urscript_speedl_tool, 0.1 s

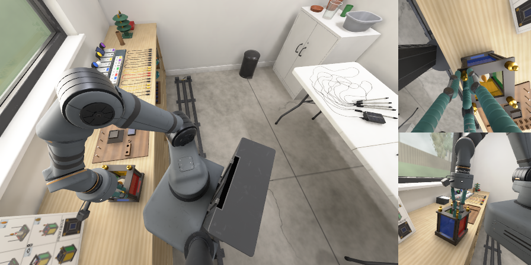R -331 665 104, 1 100 1, -88 1 -48, 20. Base. Camera 839, 0 85 53, 100 0 0

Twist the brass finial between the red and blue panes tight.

speedl(in_tool([0.000, 0.000, 0.000, 0.05, 0.01, 2.16]), a=5)
rq_move(254)
set_base([0.000, 0.000, 0.00])
